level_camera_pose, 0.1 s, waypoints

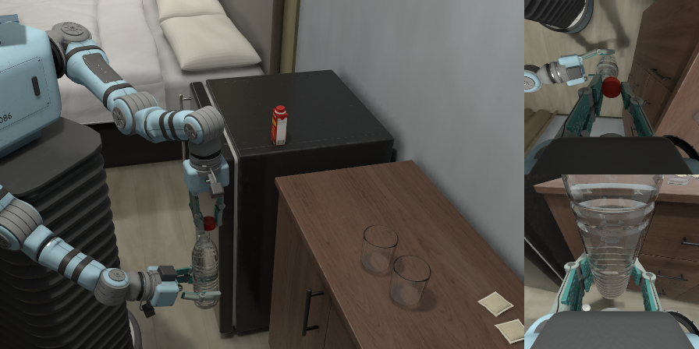R -92 936 877, 82 39 41, 45 0 -89, 57. L -86 737 880, 2 100 -1, 93 -2 37, 30. Camera 1717, 2 57 82, 100 -4 0
R477734469582539541545500411057 L478684470502600499593498537030

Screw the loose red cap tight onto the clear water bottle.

R477734469582540542545500411052 L476684469500600500592500540016
